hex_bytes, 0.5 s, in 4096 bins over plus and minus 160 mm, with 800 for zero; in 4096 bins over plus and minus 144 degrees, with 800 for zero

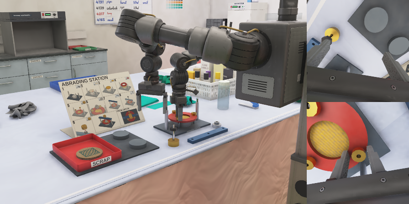R 122 524 1543, 0 100 0, 18 0 -98, 37. L -13 425 1363, 0 100 0, -93 0 37, 110. Base. Camera 596, 0 28 96, 100 2 0

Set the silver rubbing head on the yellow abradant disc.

A318036128037FF79B8B3800800800800800800000800800800
